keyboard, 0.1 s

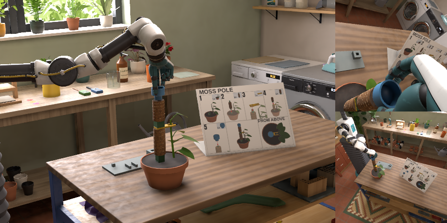R -44 408 1713, 1 100 -1, 21 0 98, 45, tips 15 16 124, 24 75 126, 6 76 126, -10 41 66, -22 39 59. Base. Camera 1636, -1 28 96, 100 2 0

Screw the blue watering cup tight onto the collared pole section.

> d1 e2 x17 thumb 1 5 -2 index 0 -3 -1 middle 0 -2 -1 ring 0 0 -3 little 1 0 -2
